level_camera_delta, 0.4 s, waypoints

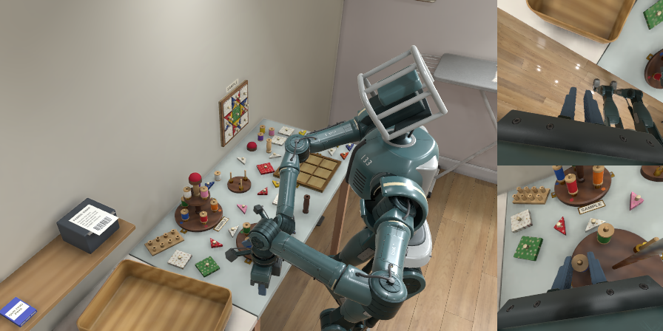R -9 1180 1083, -55 75 38, 57 0 82, 28. L 33 994 741, 0 100 0, 23 0 97, 15. Base. Camera 1241, 0 61 79, 100 1 0

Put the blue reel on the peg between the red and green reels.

R500500500500500500514 B500500500
